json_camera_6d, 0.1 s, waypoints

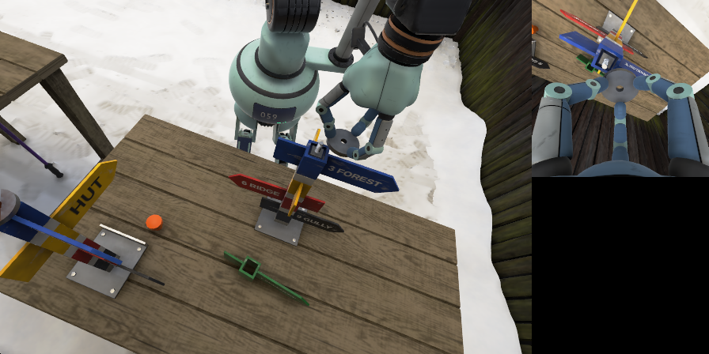R 135 -66 402, -13 52 85, 94 33 -6, 39, tips 0 -27 144, 24 14 145, -24 14 145. Base. Camera 727, 13 -50 -86
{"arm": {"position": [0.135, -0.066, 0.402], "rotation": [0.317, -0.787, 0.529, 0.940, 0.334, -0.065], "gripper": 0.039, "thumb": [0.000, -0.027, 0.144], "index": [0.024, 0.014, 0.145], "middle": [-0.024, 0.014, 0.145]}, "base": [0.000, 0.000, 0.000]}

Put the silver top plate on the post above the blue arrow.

{"arm": {"position": [0.108, -0.055, 0.402], "rotation": [0.334, -0.786, 0.520, 0.933, 0.352, -0.067], "gripper": 0.024, "thumb": [0.000, -0.002, 0.132], "index": [-0.009, -0.005, 0.123], "middle": [0.009, -0.005, 0.123]}, "base": [0.000, 0.000, 0.000]}
